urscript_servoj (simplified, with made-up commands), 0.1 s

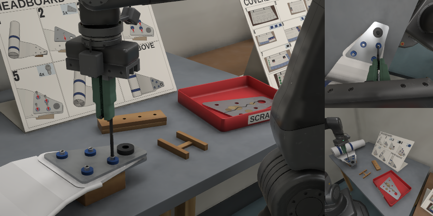R joints -65 3 93 0 85 -62, 253 266 161, 0 -1 -100, -79 -61 1, 4. Torso joints 319. Base. Camera -519 575 530, 81 -44 -40, -47 -88 1
servoj([-1.1420, 0.0490, 1.6254, -0.0001, 1.4770, -1.0813])
rq_move(246)
set_torso([0.319])
set_base([0.000, 0.000, 0.0000])

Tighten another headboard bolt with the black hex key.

servoj([-1.1238, 0.0660, 1.6097, 0.0039, 1.4756, -0.6551])
rq_move(254)
